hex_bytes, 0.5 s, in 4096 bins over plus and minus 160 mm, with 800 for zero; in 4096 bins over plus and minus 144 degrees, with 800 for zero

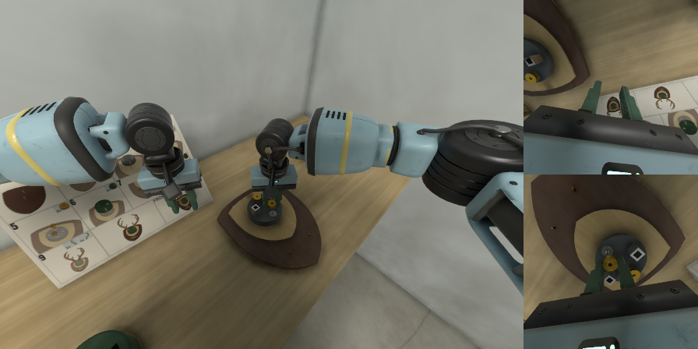R 29 420 347, -1 100 0, -100 -1 -10, 23. L -188 364 289, 0 100 0, -97 0 -24, 34. Base. Head 0 42. Camera 1367, 0 67 74, 100 0 0

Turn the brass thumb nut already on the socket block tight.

8387E5834807801800DF4800800800800800800B1E800800800800800
